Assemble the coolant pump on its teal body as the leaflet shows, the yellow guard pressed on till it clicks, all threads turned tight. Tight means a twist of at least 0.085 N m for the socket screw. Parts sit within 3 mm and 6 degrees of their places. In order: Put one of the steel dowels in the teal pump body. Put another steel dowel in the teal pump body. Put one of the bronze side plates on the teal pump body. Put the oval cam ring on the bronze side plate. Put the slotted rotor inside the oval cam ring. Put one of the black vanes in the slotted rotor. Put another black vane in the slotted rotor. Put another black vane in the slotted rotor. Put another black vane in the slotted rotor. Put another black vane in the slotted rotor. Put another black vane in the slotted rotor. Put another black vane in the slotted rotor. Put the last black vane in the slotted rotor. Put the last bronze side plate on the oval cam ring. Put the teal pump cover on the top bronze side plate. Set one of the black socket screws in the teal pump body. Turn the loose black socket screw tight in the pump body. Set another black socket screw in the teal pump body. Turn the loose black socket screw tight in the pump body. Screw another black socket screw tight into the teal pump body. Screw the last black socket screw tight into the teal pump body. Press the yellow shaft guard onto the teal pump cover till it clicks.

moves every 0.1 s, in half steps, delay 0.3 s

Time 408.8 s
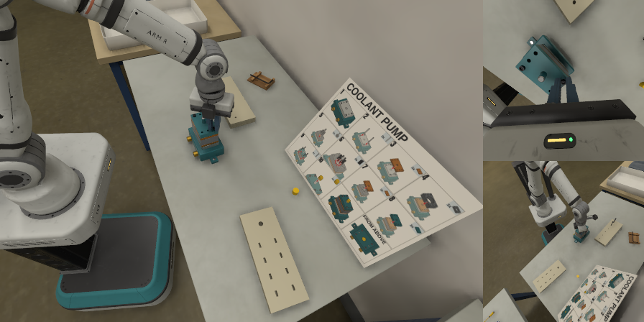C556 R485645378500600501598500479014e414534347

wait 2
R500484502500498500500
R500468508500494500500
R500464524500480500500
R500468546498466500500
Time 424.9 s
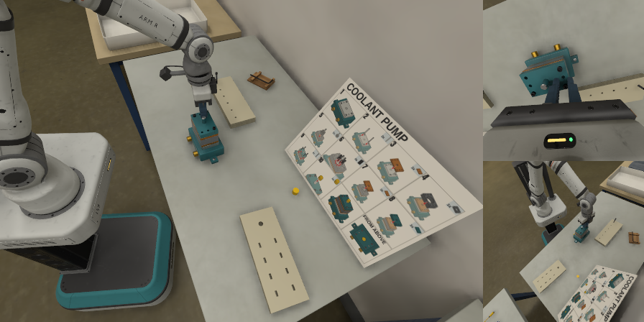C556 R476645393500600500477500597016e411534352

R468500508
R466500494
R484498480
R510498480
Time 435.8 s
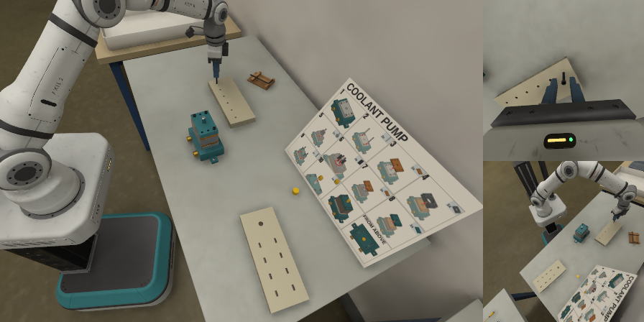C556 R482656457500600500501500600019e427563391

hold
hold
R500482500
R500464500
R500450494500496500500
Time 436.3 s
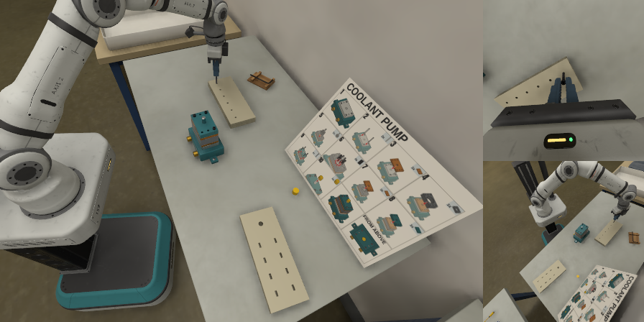C556 R482656457500600500501500600009e427563391

R500444484500488500500
R498436456500476500500
R494432426500462500500
R493436398500448500500
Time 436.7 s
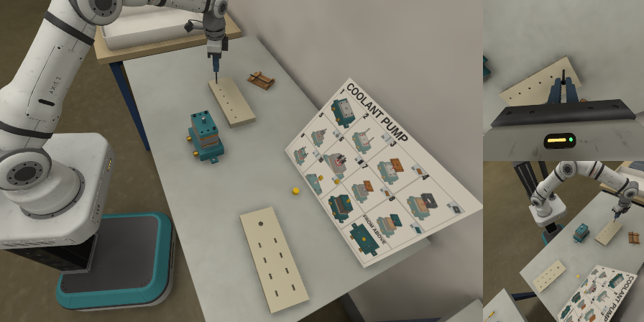C556 R482649457500600500500500600009e426560389

R491444384498438500500
R493452378498432500500
R493456374498428500500
R491458372498426500500
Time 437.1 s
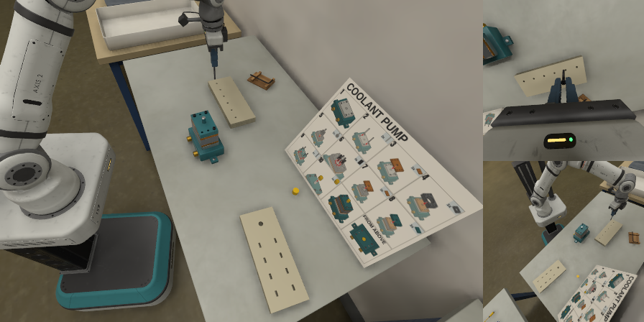C556 R481635442500600501473499596009e420548377

R491460372498426500500
R493462372498428498500
R493466372498430498500
R493480380498438500500
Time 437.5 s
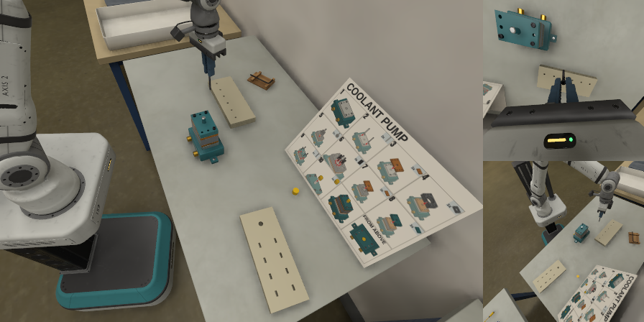C556 R479625415500600501428499569009e411535359

R493498392496450500500
R496522418496462500500
R498538444498472500500
R500540472498484500500
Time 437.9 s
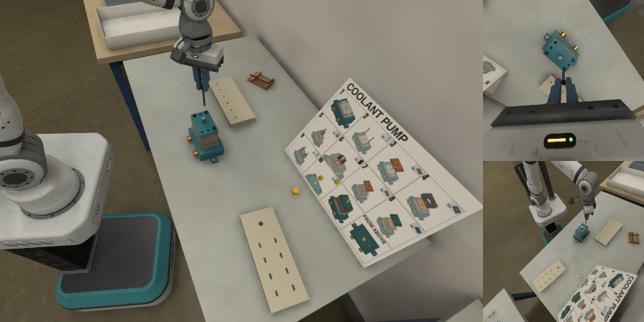C556 R477619388500600501403500524009e401529345

R500532490500492500500
R498516498
hold
R500500500
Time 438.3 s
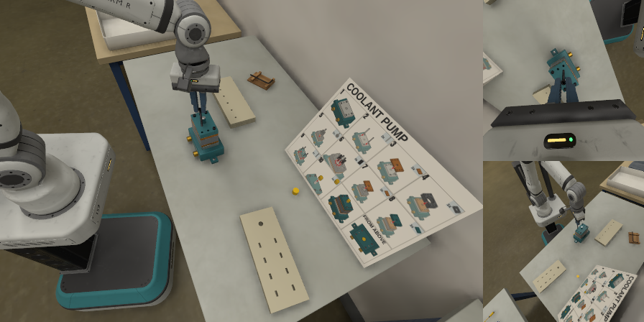C556 R477625375500600500400500503009e399528341

hold
hold
hold
hold
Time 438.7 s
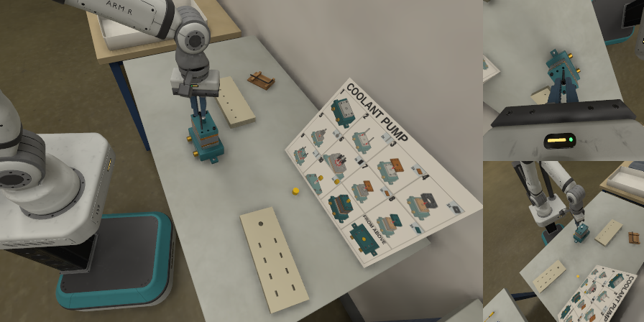C556 R476627375500600501400500501009e400528341

R500500498
R500500492
R500502490
R500504494
R500506500
R500506502
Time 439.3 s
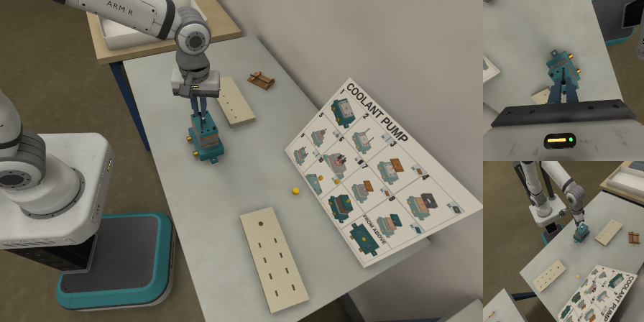C556 R477627374500600501400500502009e400528341

R500506500
R500506500
R500506500
R500508500
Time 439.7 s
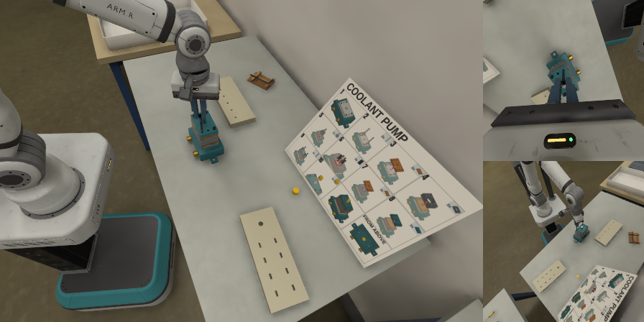C556 R477629374500600501400500502009e400528341

R500510500
R500510500
R500510500
R498512500
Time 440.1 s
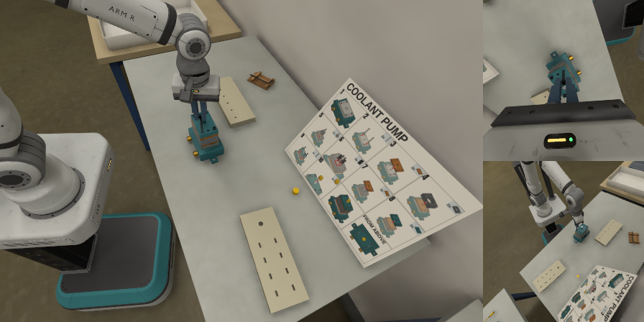C556 R477630374500600501400500502009e401528341

R498512500
R500510500
R500510500
R500510500
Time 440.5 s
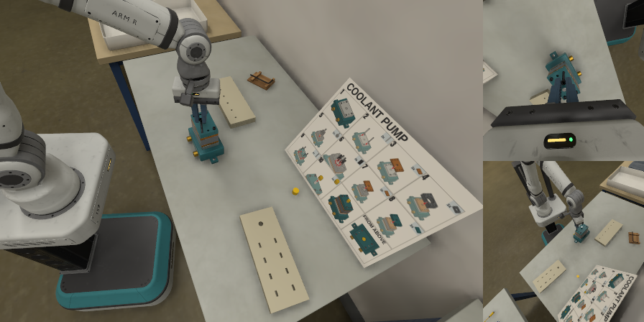C556 R477633374500600501400500502009e402529342

R500510500
R500510500
R500512500
R500512500
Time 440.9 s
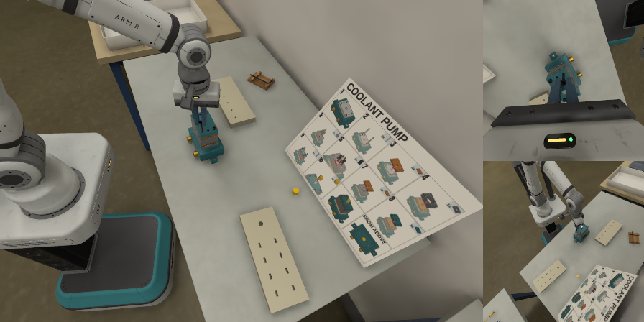C556 R477635374500600501400500502009e403529342

R500510500
R500510500
R498510500
R498510500
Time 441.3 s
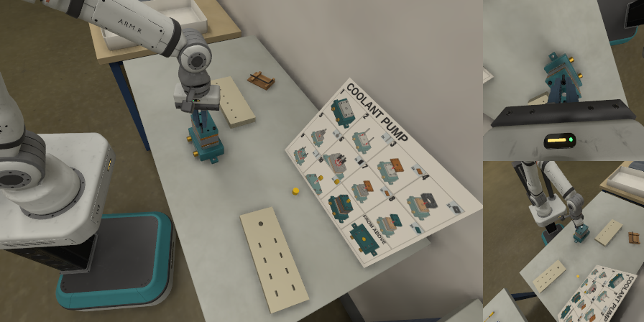C556 R477638374500600501400500502009e404529343

R500510500
R500510500
R500512500
R500510500
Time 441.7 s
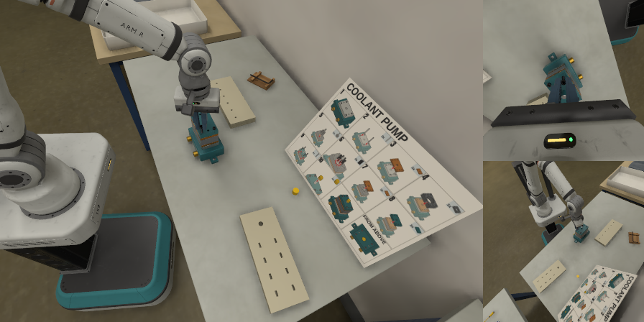C556 R476640374500600501400500502009e405530343

R500510500
R500510500
R500510500
R498508500
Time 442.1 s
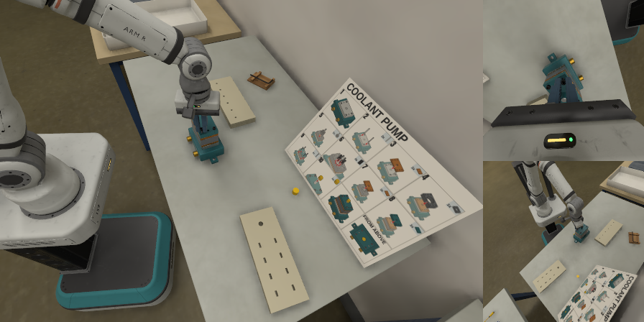C556 R477643374500600501400500502009e407530344

hold
hold
R498504500500546500500
R498504500500592502500
